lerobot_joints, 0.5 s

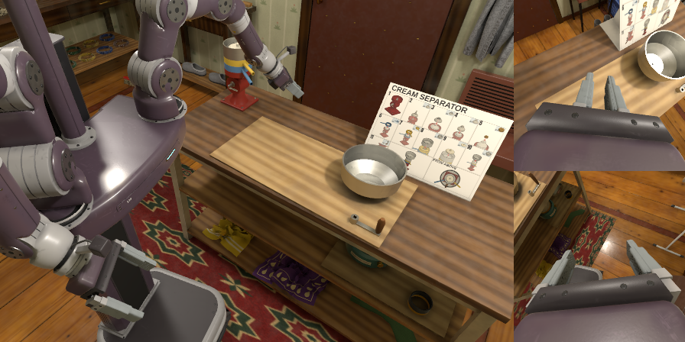R joints 59 -12 56 139 104 44 -5, 267 -252 309, 64 24 -73, 35 -94 0, 94. L joints 71 20 67 60 101 26 48, 314 637 263, 58 40 -71, 55 -84 -2, 24. Torso joints 828. Base. Camera 591 -501 933, -26 69 -68, 93 36 1
{"right_j1.pos": 58.6, "right_j2.pos": -12.0, "right_j3.pos": 56.2, "right_j4.pos": 138.6, "right_j5.pos": 104.1, "right_j6.pos": 43.5, "right_j7.pos": -4.7, "right_grip.pos": 100, "left_j1.pos": 71.3, "left_j2.pos": 20.1, "left_j3.pos": 66.8, "left_j4.pos": 60.3, "left_j5.pos": 100.9, "left_j6.pos": 25.6, "left_j7.pos": 48.3, "left_grip.pos": 25, "t1.pos": 827.6, "forward.pos": 0.0, "left.pos": 0.0, "turn_left.pos": 0.0}

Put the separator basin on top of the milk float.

{"right_j1.pos": 58.6, "right_j2.pos": -12.0, "right_j3.pos": 56.2, "right_j4.pos": 138.6, "right_j5.pos": 104.1, "right_j6.pos": 43.5, "right_j7.pos": -4.7, "right_grip.pos": 100, "left_j1.pos": 57.3, "left_j2.pos": 26.3, "left_j3.pos": 62.7, "left_j4.pos": 59.5, "left_j5.pos": 96.2, "left_j6.pos": 25.7, "left_j7.pos": 50.3, "left_grip.pos": 25, "t1.pos": 827.6, "forward.pos": 0.0, "left.pos": 0.1, "turn_left.pos": 0.0}
